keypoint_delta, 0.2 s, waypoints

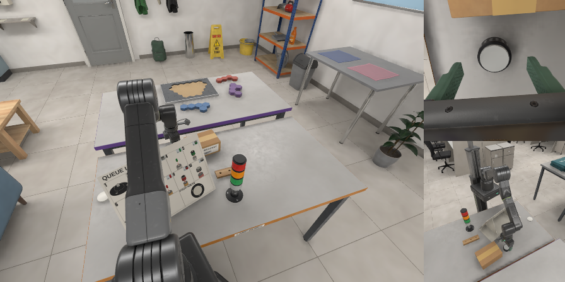R -206 763 774, 0 100 0, 45 0 -89, 86. Base. Head -31 43. Camera 835, 0 68 73, 100 0 0

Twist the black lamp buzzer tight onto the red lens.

R496523499504500496498500503 B500500500 E503500
